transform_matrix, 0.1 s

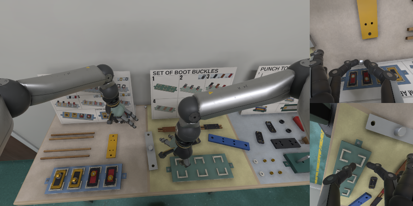R 373 -118 80, 1 1 -100, 89 46 1, 24, tips 0 -22 145, 23 102 129, 0 20 146, -23 98 133. L 594 165 54, 0 0 -100, 21 98 1, 11, tips 0 15 145, 23 -92 137, 0 -14 146, -23 -92 138. Base. Head -3 49. Camera 135 -5 716, 66 -3 -75, -5 -100 0
right matrix: -0.458 0.889 0.008 0.373 0.889 0.458 0.011 -0.118 0.006 0.013 -1.000 0.080; gripper: 0.024; thumb: 0.000 -0.022 0.145; index: 0.023 0.102 0.129; middle: 0.000 0.020 0.146; ring: -0.023 0.098 0.133
left matrix: -0.978 0.208 0.004 0.594 0.208 0.978 0.005 0.165 -0.003 0.005 -1.000 0.054; gripper: 0.011; thumb: 0.000 0.015 0.145; index: 0.023 -0.092 0.137; middle: 0.000 -0.014 0.146; ring: -0.023 -0.092 0.138
base: 0.000 0.000 0.000
head: -0.052 0.848

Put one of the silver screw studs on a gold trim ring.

right matrix: -0.458 0.889 0.009 0.373 0.889 0.458 0.012 -0.117 0.006 0.013 -1.000 0.080; index: 0.023 0.103 0.129; ring: -0.023 0.102 0.129
left matrix: -0.999 -0.035 0.002 0.556 -0.035 0.999 0.006 0.179 -0.002 0.006 -1.000 0.080; gripper: 0.000; thumb: 0.000 0.012 0.144; index: 0.023 -0.090 0.139; middle: 0.000 -0.010 0.145; ring: -0.023 -0.090 0.139
